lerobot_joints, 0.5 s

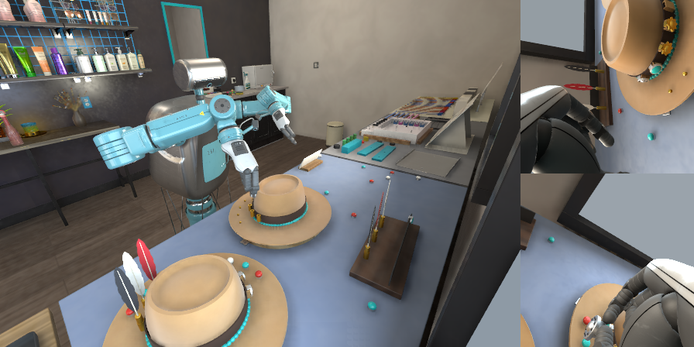R joints 129 67 -97 107 66 -95 80, 552 -416 1010, 3 2 -100, 70 -71 1, 0, tips 17 37 106, 19 57 108, 6 44 64. L joints 103 29 -70 119 57 -85 13, 534 47 1005, 48 25 -84, -46 89 0, 20, tips 15 -22 124, 15 -71 126, 6 -43 74. Torso joints 186. Base. Camera 802 -886 1320, -38 82 -44, 92 39 -6
{"right_j1.pos": 128.8, "right_j2.pos": 67.4, "right_j3.pos": -97.3, "right_j4.pos": 106.5, "right_j5.pos": 66.3, "right_j6.pos": -95.3, "right_j7.pos": 79.9, "right_grip.pos": 0, "right_thumb_x.pos": 17.3, "right_thumb_y.pos": 36.6, "right_thumb_z.pos": 106.1, "right_index_x.pos": 18.5, "right_index_y.pos": 56.9, "right_index_z.pos": 107.6, "right_middle_x.pos": 6.3, "right_middle_y.pos": 44.4, "right_middle_z.pos": 63.7, "left_j1.pos": 103.0, "left_j2.pos": 28.6, "left_j3.pos": -69.7, "left_j4.pos": 119.5, "left_j5.pos": 56.5, "left_j6.pos": -84.8, "left_j7.pos": 13.4, "left_grip.pos": 21, "left_thumb_x.pos": 15.3, "left_thumb_y.pos": -22.2, "left_thumb_z.pos": 124.2, "left_index_x.pos": 15.1, "left_index_y.pos": -71.5, "left_index_z.pos": 125.6, "left_middle_x.pos": 6.2, "left_middle_y.pos": -43.3, "left_middle_z.pos": 74.1, "t1.pos": 186.0, "forward.pos": 0.0, "left.pos": 0.0, "turn_left.pos": 0.0}

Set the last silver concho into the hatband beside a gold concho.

{"right_j1.pos": 125.1, "right_j2.pos": 66.4, "right_j3.pos": -93.6, "right_j4.pos": 112.8, "right_j5.pos": 73.3, "right_j6.pos": -80.3, "right_j7.pos": 60.6, "right_grip.pos": 0, "right_thumb_x.pos": 17.8, "right_thumb_y.pos": 42.0, "right_thumb_z.pos": 103.1, "right_index_x.pos": 19.5, "right_index_y.pos": 51.9, "right_index_z.pos": 104.5, "right_middle_x.pos": 6.3, "right_middle_y.pos": 43.9, "right_middle_z.pos": 64.1, "left_j1.pos": 102.4, "left_j2.pos": 21.7, "left_j3.pos": -79.3, "left_j4.pos": 124.1, "left_j5.pos": 38.8, "left_j6.pos": -80.8, "left_j7.pos": 10.4, "left_grip.pos": 21, "left_thumb_x.pos": 15.5, "left_thumb_y.pos": -22.1, "left_thumb_z.pos": 124.2, "left_index_x.pos": 15.0, "left_index_y.pos": -71.4, "left_index_z.pos": 125.6, "left_middle_x.pos": 6.2, "left_middle_y.pos": -43.5, "left_middle_z.pos": 73.7, "t1.pos": 186.4, "forward.pos": 0.2, "left.pos": 0.2, "turn_left.pos": 0.0}
